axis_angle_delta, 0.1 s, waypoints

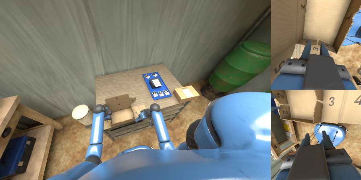R 365 -136 895, 9 51 -86, 18 -85 -49, 44. L 478 109 875, 12 -14 -98, -99 -2 -11, 34. Base. Head -17 52. Camera 97 -23 1691, 59 -18 -79, -29 -96 0

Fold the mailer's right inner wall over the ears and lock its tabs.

right position: -1.9 -4.8 -5.2; rotation: 0.96 0.12 -0.27 21.4
left position: 0.1 0.1 -1.2; rotation: 0.77 0.50 0.41 0.2; gripper: 3.4
base: 0.1 0.0 0.0
head: 0.4 0.0
